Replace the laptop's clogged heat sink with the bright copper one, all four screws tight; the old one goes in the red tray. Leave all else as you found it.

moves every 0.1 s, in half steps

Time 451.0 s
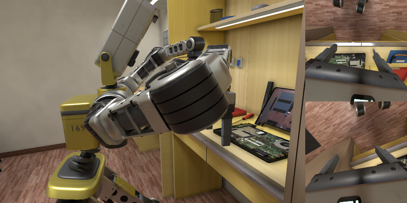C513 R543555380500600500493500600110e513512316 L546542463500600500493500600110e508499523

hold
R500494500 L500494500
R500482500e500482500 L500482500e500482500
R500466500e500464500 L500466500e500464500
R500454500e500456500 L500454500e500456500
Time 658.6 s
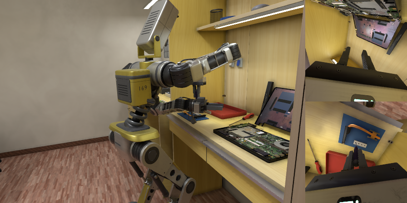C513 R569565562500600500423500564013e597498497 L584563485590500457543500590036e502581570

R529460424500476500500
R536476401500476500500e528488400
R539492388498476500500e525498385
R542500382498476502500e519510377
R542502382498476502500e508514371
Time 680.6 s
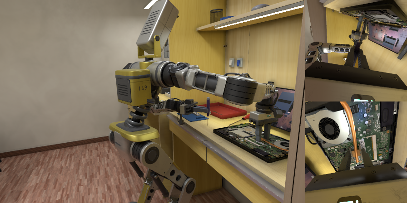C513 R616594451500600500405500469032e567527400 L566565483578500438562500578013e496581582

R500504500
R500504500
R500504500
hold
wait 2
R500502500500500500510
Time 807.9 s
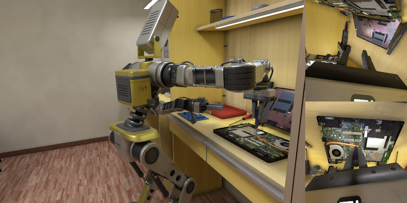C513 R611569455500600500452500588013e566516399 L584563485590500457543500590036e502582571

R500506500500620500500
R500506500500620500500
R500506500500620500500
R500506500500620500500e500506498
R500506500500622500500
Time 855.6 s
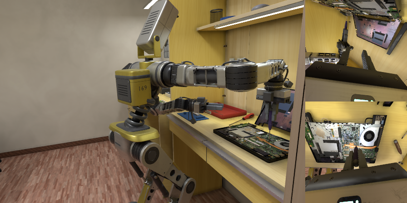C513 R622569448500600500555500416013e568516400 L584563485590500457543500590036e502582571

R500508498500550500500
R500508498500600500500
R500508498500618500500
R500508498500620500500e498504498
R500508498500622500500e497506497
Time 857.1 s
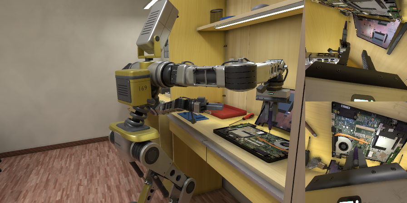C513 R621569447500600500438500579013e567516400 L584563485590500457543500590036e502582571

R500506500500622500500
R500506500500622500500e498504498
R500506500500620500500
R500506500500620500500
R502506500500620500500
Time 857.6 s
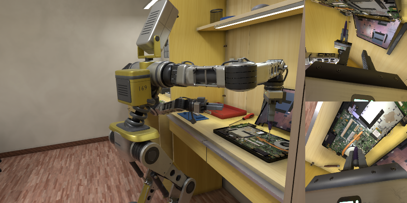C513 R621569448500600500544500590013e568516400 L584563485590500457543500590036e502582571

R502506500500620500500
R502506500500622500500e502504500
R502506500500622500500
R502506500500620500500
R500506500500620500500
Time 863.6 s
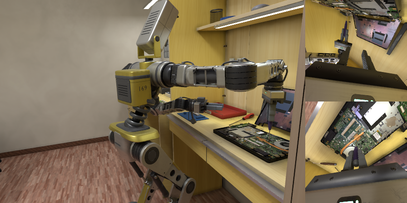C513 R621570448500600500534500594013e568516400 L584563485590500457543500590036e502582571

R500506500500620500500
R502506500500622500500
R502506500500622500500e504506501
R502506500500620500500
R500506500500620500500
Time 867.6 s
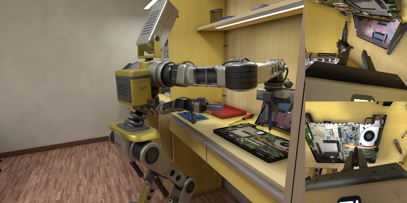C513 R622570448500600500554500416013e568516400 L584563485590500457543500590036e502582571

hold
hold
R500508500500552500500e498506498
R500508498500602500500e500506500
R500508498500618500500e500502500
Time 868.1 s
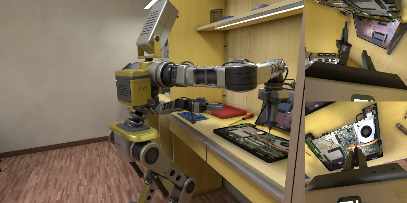C513 R622570448500600500510500400013e568517400 L584563485590500457543500590036e502582571

R500508498500620500500e500500500
R500508498500620500500e498498500
R500508498500620500500e500500500
R500508500500620500500e500502500
R500508500500620500500
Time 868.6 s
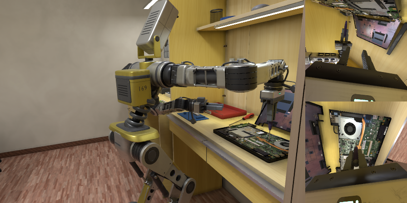C513 R622570447500600500415500448013e568517400 L584563485590500457543500590036e502582571

R498508500500620500500
R498508500500620500500
R500508500500620500500
R500508500500620500500
R500508500500620500500e498502498
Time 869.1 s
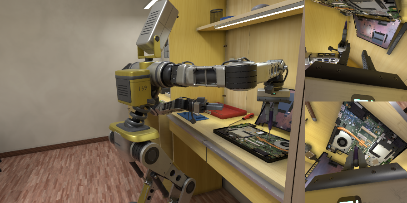C513 R621570447500600500416500554013e568516400 L584563485590500457543500590036e502582571

R500508500500620500500e498508498
R500508500500622500500
R500508500500622500500
R500508500500620500500
R500508500500620500500
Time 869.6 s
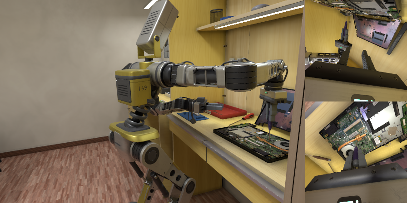C513 R621570448500600500512500599013e568516400 L584563485590500457543500590036e502582571

R500508500500622500500
R500508500500622500500
R502508500500620500500e500506498
R502508500500620500500
R502508500500622500500
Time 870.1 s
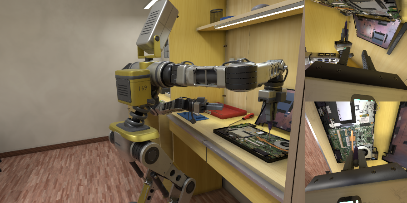C513 R621570448500600500595500532013e568516400 L584563485590500457543500590036e502582571

R500508500500622500500
R500508500500620500500
R500508498500612500500
R500508498500572500500
hold
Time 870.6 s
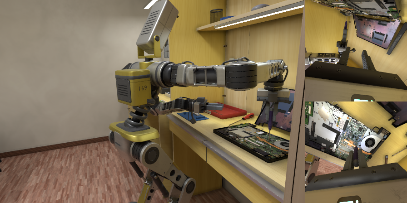C513 R622570448500600500587500450013e568515400 L584563485590500457543500590036e502582571

R500508500500506500500
hold
hold
R500502500
R500496500500494500500
R500496500500452500500e500510498
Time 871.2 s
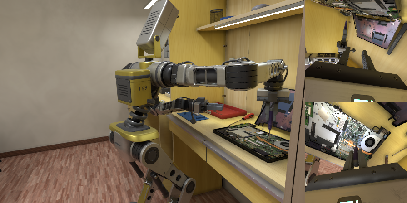C513 R622570448500600500586500449013e568515400 L585563485590500457543500590036e502582571

R500496500500406500500
R500498500500386500500
R498500500500384502500
R498500500500384500500
R500500500500382500500
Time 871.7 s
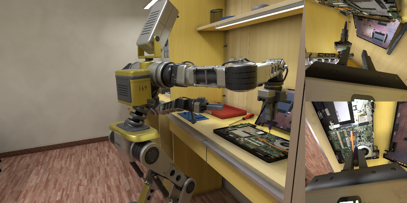C513 R621569448500600500593500537013e568516400 L585563485590500457543500590036e502582571

R500500500500382500500
R500500500500382500500
R498500498500382500500e498506498
R498500498500382500500
R500500498500382500500
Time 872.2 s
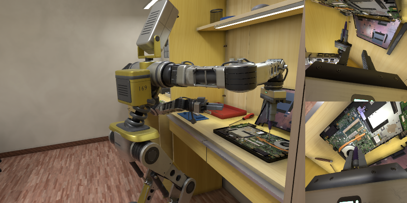C513 R621569448500600500507500600013e567516399 L584563485590500457543500590036e502582571

R500502500500390500500
R500506500500432500500
R500510500498484500500
R500508500498546500500
R500508500500594500500
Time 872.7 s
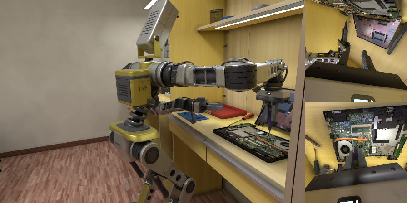C513 R621570448500600500460500591013e567516400 L584563485590500457543500590036e502582571

R500508500500616500500e500508498
R500508500500620500500
R502508500500620500500
R502508500500620500500
R500508500500622500500
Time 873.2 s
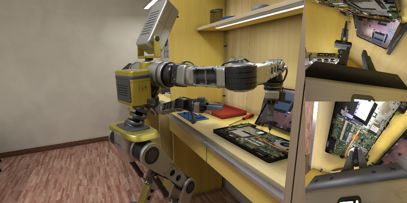C513 R621570448500600500563500578013e568516400 L584563485590500457543500590036e502582571

R500508500500622500500
R500508500500620500500
R502508500502620502500
R502508500502620502500e504506501
R500508500500612500500
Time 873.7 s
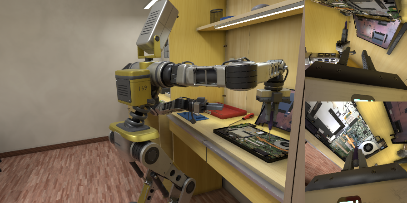C513 R622570448500600500597500477013e568516400 L584563485590500457543500590036e502582571

R500508500500572500500
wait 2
R500508500500502500500
hold
R500506500
R500502500
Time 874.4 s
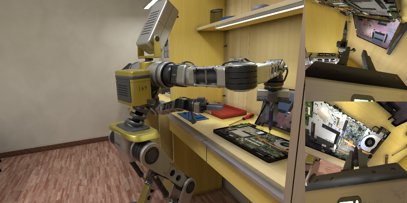C513 R622570448500600500586500448013e568516400 L584563485590500457543500590036e502582571

R500494500500498500500
R500488500500480500500
R498482502500456500500
R494478509500430500500
R488474518500410500500
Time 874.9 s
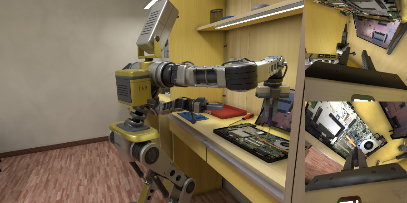C513 R621565449500600500599500487013e568516400 L585563485590500457543500590036e502582571

R482472525500402502500
R478472528500400502500
R474478533500400500500
R471488539500402500500e513508505
R471496541500402500500e516510510
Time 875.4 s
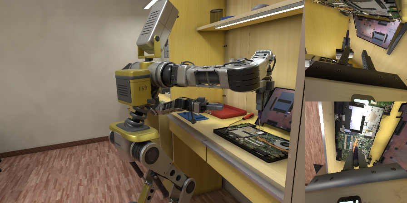C513 R614560458501600500568500573013e570517401 L584563485590500457543500590036e502582571

R471500541500400500500
R469500540500400502500
R468500542500400502500
R468500542500402500500
R471500541502402500500 L502500498
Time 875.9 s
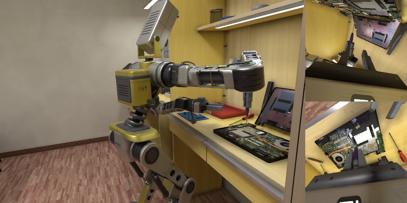C513 R605560470501600500480500598013e575517404 L585563485590500457543500590036e502582571

R471500541502400502500 L511500494
R471500539500400502500 L523500489
R477500532500402500500 L539500482
R485500523500408500500 L548500478
R492502510500442500500 L548500478
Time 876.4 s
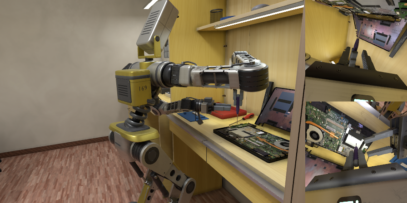C513 R599560478500600500411500546013e582518409 L594563481590500457543500590036e507580565

L543500481
R500500500 L532500485
L521500490
L510500494
R500500500500500500500
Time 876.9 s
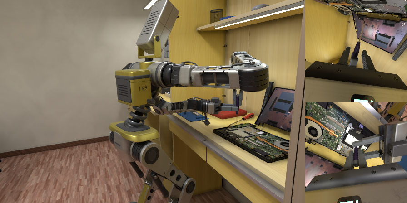C513 R599560478500600500410500543013e582518409 L600563478590500457543500590036e511578560

hold
hold
L500502502500500500486
L500502502500500500464
hold
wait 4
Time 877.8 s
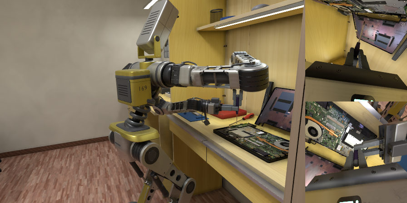C513 R599560478500600500410500543013e582518409 L600563478590500457543500590015e511578560

R500500500500500500515
hold
hold
hold
R500488500
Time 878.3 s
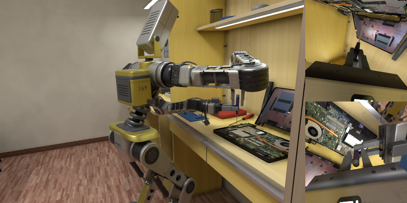C513 R599559478500600500410500543028e582518409 L600563478590500457543500590015e511578560

R500468498
R500450500
R500442500
R500446500
R500460500
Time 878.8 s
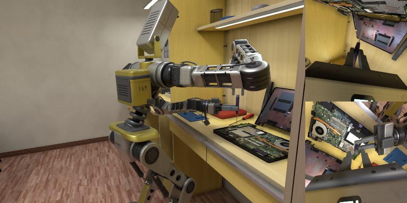C513 R599546478500600500410500543028e584517412 L600563478590500457543500590015e511578560

R504476491
R510492472
R520508447 L498502502505500503500
R527518422 L490506500512500509500
R531526413e430504448 L480510500521500517500e533466528
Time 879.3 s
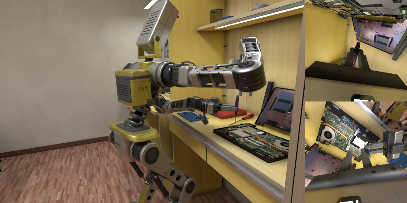C513 R604547464500600500410500543028e576517405 L599564478590507457543496590015e512576562

R528530420 L469518501533502526500
R521528441 L462524504542502532500
R515522460 L458524505546504535500
R509512477 L458522505548506533500
L459522507547510531500
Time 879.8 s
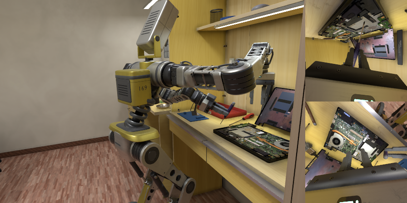C513 R608552452500600500410500543028e565517398 L589569479582545464550476583015e524563566

L463522510545514528500
L464520515546518524500
R500500500 L468518517544524522500e526452502
L471518518543530520500
L473518521541534519500
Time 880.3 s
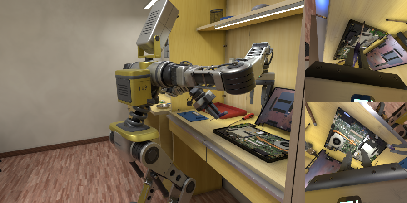C513 R608552452500600500410500543028e565517398 L579575484560576477574457552015e532550566

L474518523539536519500
L478516526537540518500
L480516526535542518500
L483516529531542519500
L487516532529544519500
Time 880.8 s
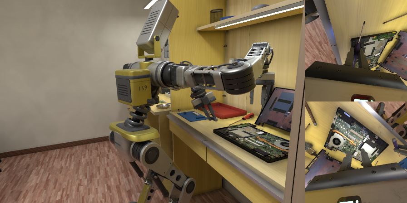C513 R608552452500600500410500543028e565517398 L573580491538591485592462504015e535542568

L488514534527548518500
L492514537525550518500
L496514538523550517500
L499514541518550518500
L503514544517550518500
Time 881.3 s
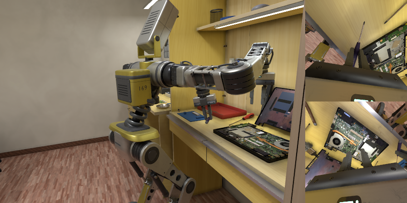C513 R608552452500600500410500543028e565517398 L572584502516598493587482454015e535536572

L506512546514552519500
L507516544514550519500
L507520541511544515500
L506532530508532510500
L502546517505516505500
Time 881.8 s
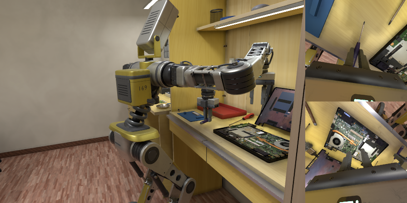C513 R608552452500600500410500543028e565517398 L573589512501600499566499425015e535535574

L499546504502506502500
L500534500
L500518498
L500508498
L500502500
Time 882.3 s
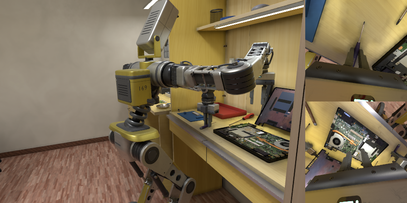C513 R608552452500600500410500543028e565517398 L573597512500600500564500423015e534538573

hold
hold
L500500500500500500519
hold
hold
hold
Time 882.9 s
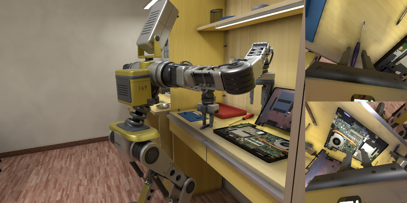C513 R608552452500600500410500543028e565517398 L573597513500600500564500423034e534538573

L500490500
L500472500
L500448500
L500422500
L500414500
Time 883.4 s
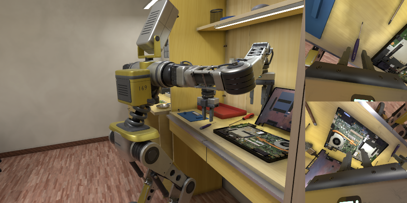C513 R608552452500600500410500543028e565517398 L573589513500600500564500423034e535533574

L498420500
L498438500
L500458500
L500476498
hold
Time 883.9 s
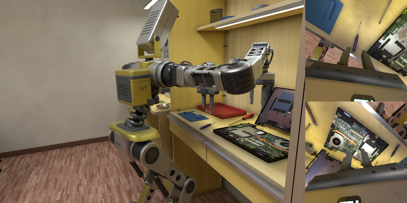C513 R608552452500600500410500543028e565517398 L573571512500600500564500423034e537526574

hold
hold
hold
L500500500
hold
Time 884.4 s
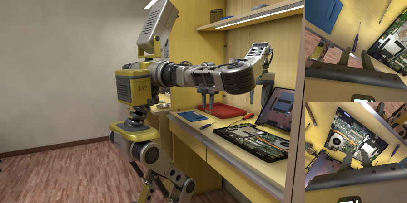C513 R608552452500600500410500543028e565517398 L573571512500600500564500423034e537526574

hold
hold
hold
hold
hold
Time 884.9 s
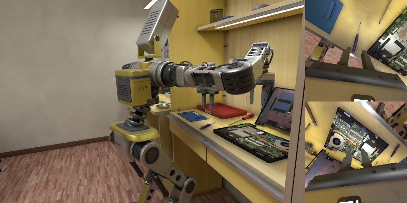C513 R608552452500600500410500543028e565517398 L573571512500600500564500423034e537526574

done
